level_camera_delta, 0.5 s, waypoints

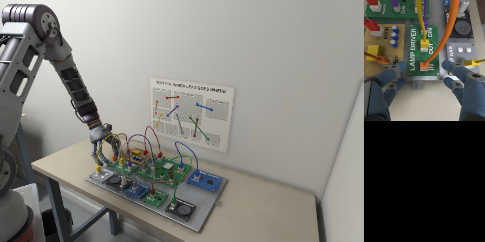R -302 488 804, 45 85 -27, -46 -3 -89, 65, tips 19 -41 147, 18 40 147, -18 46 147, -18 -46 147. Base. Camera 531, 1 35 94, 100 -3 0

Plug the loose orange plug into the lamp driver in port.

R493488503500500500515t500493500i500508500m500504500r500496500 B500500500
